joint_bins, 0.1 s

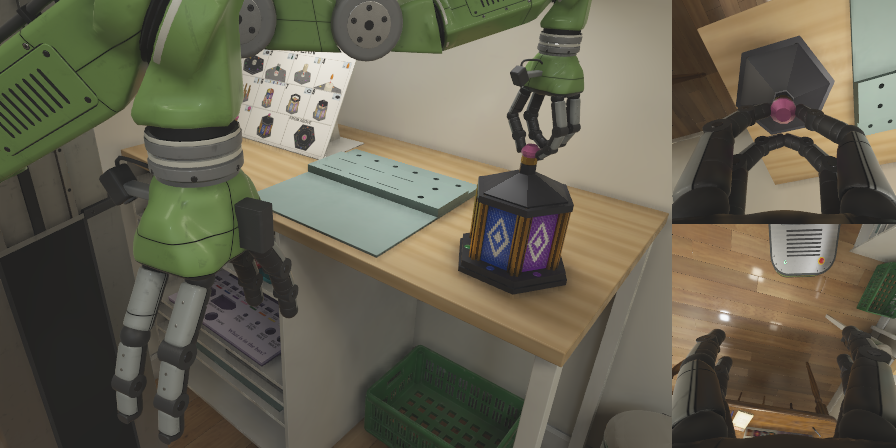R joints -11 -51 88 81 105 165 27, 362 -140 225, 0 0 -100, 0 100 0, 126, tips 18 -74 147, 18 74 147, -18 74 147, -18 -74 147. L joints 35 19 56 32 128 137 61, 512 502 219, 0 0 -100, -84 54 0, 22, tips 18 18 146, 18 -20 146, -18 -4 140, -18 5 141. Torso joints 848. Base. Camera 586 -384 501, -40 79 -46, 89 45 1

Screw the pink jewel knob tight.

128 128 128 128 128 128 128 255 128 128 128 128 128 128 128 128 128 128 128 128 127 127 133 121 131 124 87 15 128 128 128 128 128 128 128 128 128 128 128 128 128 128 128 128
